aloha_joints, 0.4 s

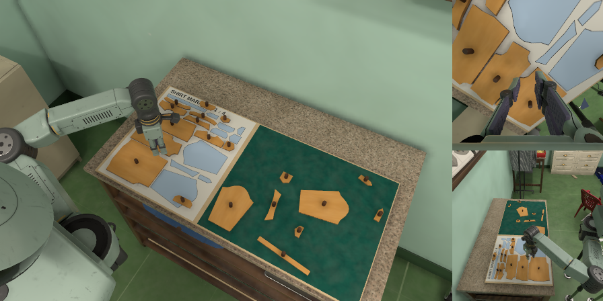R joints -85 102 77 119 73 95 5, 600 164 78, 0 1 -100, -66 -75 -1, 28. Torso joints 619. Base. Camera 209 -412 1042, 44 33 -84, 59 -81 -2
[-1.484, 1.784, 1.343, 2.077, 1.282, 1.663, 0.093, 0.23, 0.619, 0.000, 0.000, 0.000]

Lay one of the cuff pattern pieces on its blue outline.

[-1.430, 1.833, 1.279, 2.323, 1.178, 1.597, -0.245, 0.23, 0.619, 0.000, 0.000, 0.000]
